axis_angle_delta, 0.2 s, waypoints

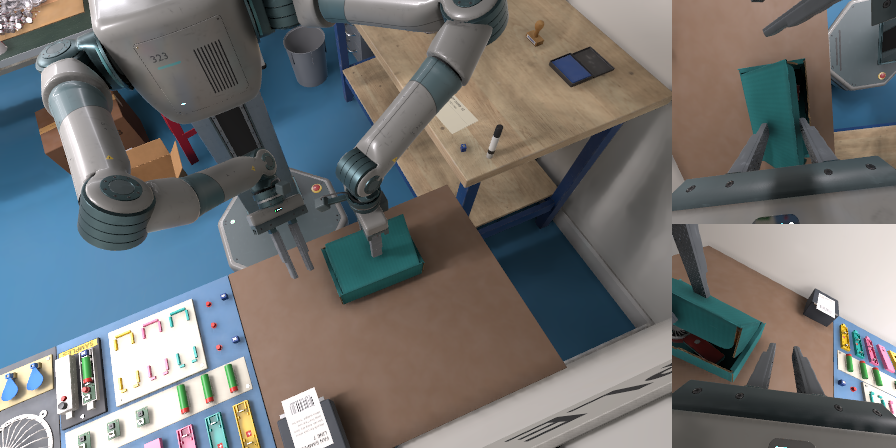R 550 45 116, 80 1 -60, 20 -95 24, 31. L 554 222 125, 7 0 -100, -100 1 -7, 57. Base. Camera 945 94 999, -47 7 -88, 36 92 -12

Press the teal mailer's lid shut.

right position: 9.8 -4.7 -0.4; rotation: -0.77 0.07 0.63 33.0; gripper: 3.5
left position: -1.5 0.0 -2.5; rotation: -0.05 -1.00 0.00 11.0; gripper: 5.6
base: 0.0 0.1 0.0
